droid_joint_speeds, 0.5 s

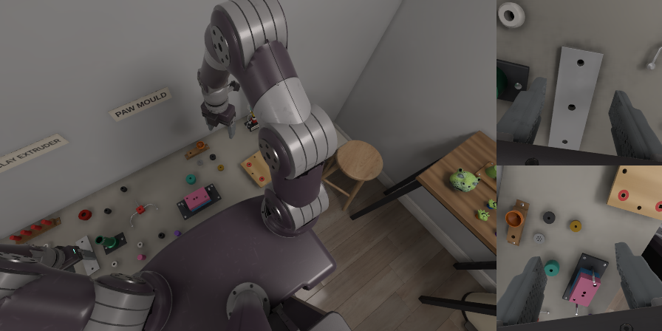R joints 1 18 28 102 1 33 -124, 423 -191 262, 0 0 -100, -84 -54 0, 70. L joints 44 58 22 91 -1 8 -38, 331 447 48, 0 0 -100, -8 100 0, 64. Torso joints 834. Base. Camera -5 -32 889, 37 -23 -90, -53 -85 0

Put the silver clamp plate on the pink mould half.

[0.00, 0.00, 0.00, 0.00, 0.00, 0.00, 0.00, 0.26, -0.02, 0.20, 0.01, -0.16, -0.01, -0.05, 0.03, 0.32, 0.000, 0.000, 0.000, 0.000]
